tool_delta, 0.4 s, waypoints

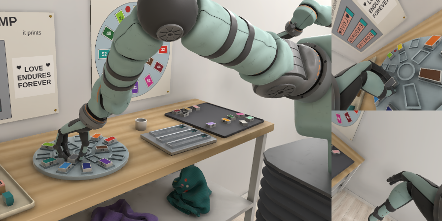R 435 190 1299, 0 100 0, -55 0 84, 81, tips 13 -10 103, 18 89 104, 3 90 105. L -206 372 742, -4 100 2, 98 4 -19, 18, tips 12 -24 105, 17 -55 106, 3 -54 104. Base. Camera 1199, 2 31 95, 100 -5 0

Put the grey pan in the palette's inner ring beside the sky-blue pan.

R500500500500500500500 L502500484500500500506t500502500i500498500m500495501 B500500500
